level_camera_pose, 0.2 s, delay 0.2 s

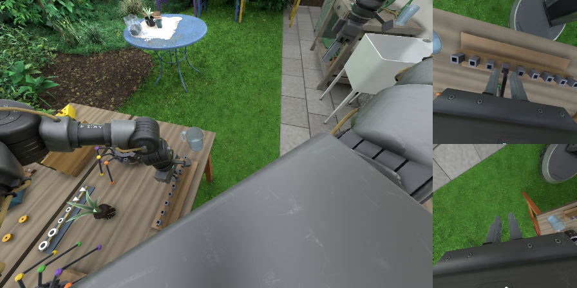R 429 291 586, -12 99 6, -45 0 -89, 16. L -183 607 221, 4 100 -1, -25 0 -97, 24. Base. Camera 717, 0 84 54, 100 0 0
R607573397488599506455500411016 L454652305504600499475500403024 B500500500

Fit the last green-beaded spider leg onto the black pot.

L454652305504600499475500403000
